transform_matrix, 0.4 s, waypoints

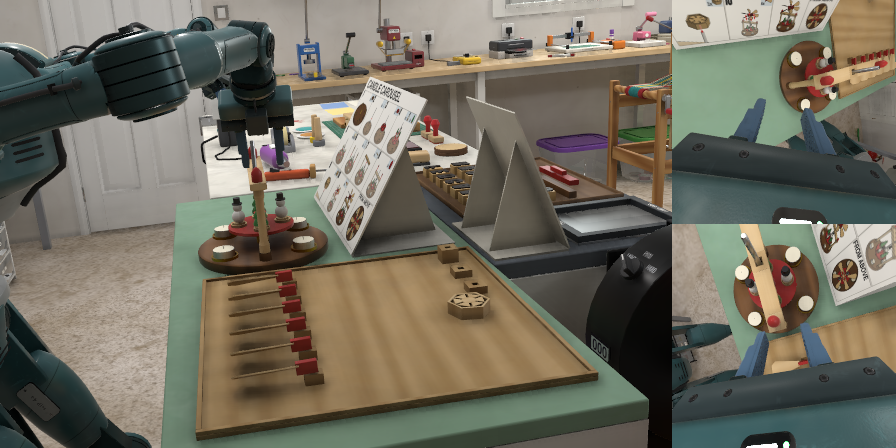R 464 32 204, 3 45 -89, 100 -7 0, 44. L 433 381 213, 25 -51 -82, -44 -82 37, 48. Base. Camera 429 -1167 450, 12 95 -29, 99 -14 -8
right matrix: 0.060 0.998 0.030 0.464 0.891 -0.067 0.450 0.032 0.451 -0.001 -0.893 0.204; gripper: 0.044
left matrix: 0.862 -0.442 0.246 0.433 -0.273 -0.816 -0.509 0.381 0.426 0.372 -0.825 0.213; gripper: 0.048
base: 0.000 0.000 0.000

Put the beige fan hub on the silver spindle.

right matrix: 0.478 0.849 0.226 0.533 0.797 -0.528 0.295 -0.050 0.369 0.039 -0.929 0.168; gripper: 0.074
left matrix: 0.863 -0.442 0.246 0.433 -0.273 -0.816 -0.509 0.382 0.426 0.372 -0.825 0.213
